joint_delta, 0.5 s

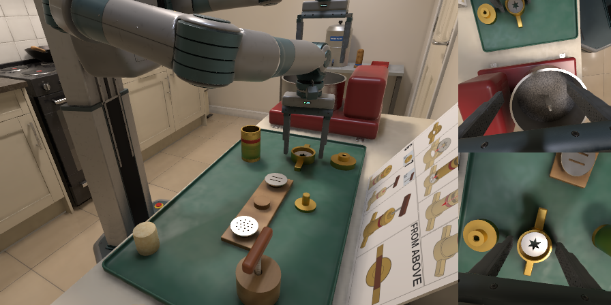R joints 78 29 -93 91 -101 82 -20, 636 -139 832, 0 0 -100, -99 12 0, 86. L joints 94 24 -84 84 -87 98 -46, 673 113 1048, 0 0 -100, -96 27 0, 128. Torso joints 715. Base. Camera 598 -867 1210, -22 86 -47, 97 22 -4

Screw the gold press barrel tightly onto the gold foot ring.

R493498497496493492499500 B500500500
